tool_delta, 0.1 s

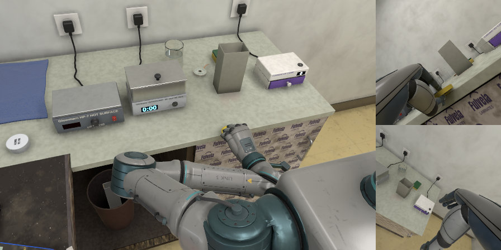R 420 216 645, 2 100 -9, -22 9 97, 93, tips 15 -10 122, 21 103 119, 4 105 123, -13 105 119, -28 101 98. L 168 665 586, -30 64 71, 25 77 -59, 0, tips 16 -38 119, 16 -59 121, 7 -33 76, -8 -29 68, -17 -31 61. Camera 1439, 4 73 68, 100 -5 0

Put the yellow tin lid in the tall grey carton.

L500500499500500500501t501495498i501508498m500501496r500500496l501500498
